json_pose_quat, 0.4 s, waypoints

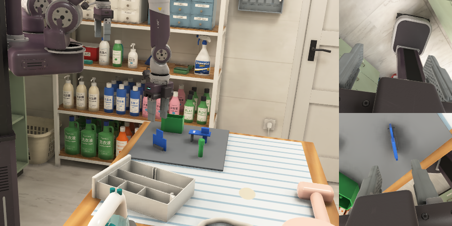R 347 -315 127, 0 0 -100, -97 -25 0, 47. L 348 224 322, 0 0 -100, 0 -100 0, 94. Base. Camera -325 -1513 601, 49 81 -32, 87 -50 6
{"right": {"position": [0.347, -0.315, 0.127], "rotation": [0.001, -0.791, 0.612, 0.002], "gripper": 0.047}, "left": {"position": [0.348, 0.224, 0.322], "rotation": [0.000, 1.000, 0.000, -0.001], "gripper": 0.094}, "base": [0.000, 0.000, 0.000]}

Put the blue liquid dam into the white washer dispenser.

{"right": {"position": [0.352, -0.330, 0.079]}, "left": {"position": [0.348, 0.223, 0.322]}}
